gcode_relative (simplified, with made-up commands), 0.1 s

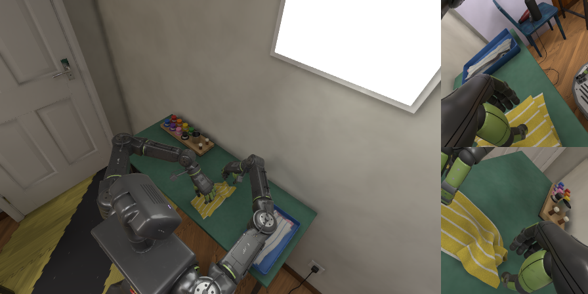R 552 88 70, 0 0 -100, -13 99 0, 38, tips 15 21 125, 21 74 125, 4 74 125, -13 74 122, -27 76 109. L 373 110 81, 0 -2 -100, -2 100 -2, 34, tips 15 -22 124, 21 -72 125, 4 -71 125, -12 -72 122, -28 -75 109. Base. Camera -64 -327 1076, 54 43 -72, 66 -75 5

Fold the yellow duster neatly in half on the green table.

T1 G91 G1 X0.1 Y-3.4 Z0.9 A0.3 B-0.1 C-0.8 S33.9
T1 M100 (thumb) 0.0 2.5 0.0
T1 M100 (middle) 0.0 1.6 0.0
T2 G91 G1 X0.1 Y-7.1 Z-1.4 A0.4 B-0.1 C0.0 S34.1
